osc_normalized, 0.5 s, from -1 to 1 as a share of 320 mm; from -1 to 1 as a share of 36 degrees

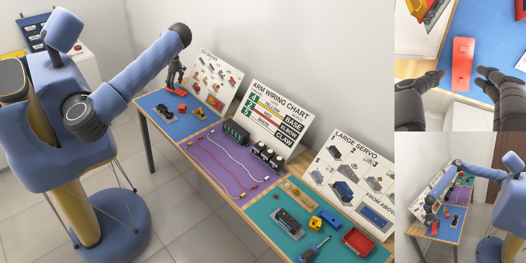R 719 325 63, -3 -1 -100, -89 -46 3, 68, tips 0 -46 176, 15 44 178, -15 44 178. Base. Camera 48 -1158 1154, 36 63 -69, 87 -50 0

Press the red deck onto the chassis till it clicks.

[-0.005, -0.012, -0.110, 0.008, -0.011, -0.013, 0.11, 0.000, 0.000, 0.000, 0.000, 0.000, 0.000, 0.000, 0.000, 0.000, 0.000, 0.000, 0.000]
